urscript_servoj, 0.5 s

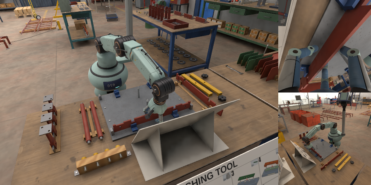R joints -9 62 39 2 89 -173, 589 112 49, -32 0 -95, -95 -3 32, 41, tips 0 -28 146, 25 15 146, -24 15 146. Torso joints 279. Base. Camera 1174 -179 676, -77 27 -58, 36 93 -4
servoj([-0.1600, 1.0904, 0.6874, 0.0354, 1.5569, -3.0124])
rq_move(181)
set_thumb([0.000, -0.028, 0.146])
set_index([0.025, 0.015, 0.146])
set_middle([-0.024, 0.015, 0.146])
set_torso([0.279])
set_base([0.000, 0.000, 0.0000])

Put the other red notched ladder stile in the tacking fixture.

servoj([-0.1578, 1.0482, 0.6829, 0.0406, 1.6020, -2.9962])
rq_move(177)
set_thumb([0.000, -0.030, 0.147])
set_index([0.026, 0.015, 0.147])
set_middle([-0.026, 0.015, 0.146])
set_base([0.000, 0.000, -0.0001])
